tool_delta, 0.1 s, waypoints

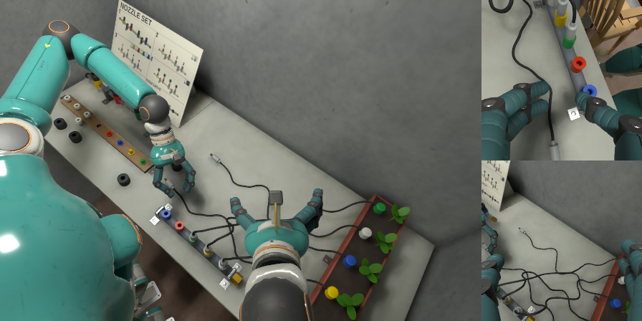R 96 459 210, 16 58 80, 97 -22 -3, 126, tips 0 -75 146, 12 74 147, -12 74 147. L -125 731 365, 22 83 -52, -85 -10 -51, 29, tips 0 24 146, 12 -22 147, -12 -23 147. Base. Camera 850, 6 84 54, 100 -7 0

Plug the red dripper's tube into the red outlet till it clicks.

R499500500500500500500 L482498487503482494499t500500500i500500500m500499500 B499500500
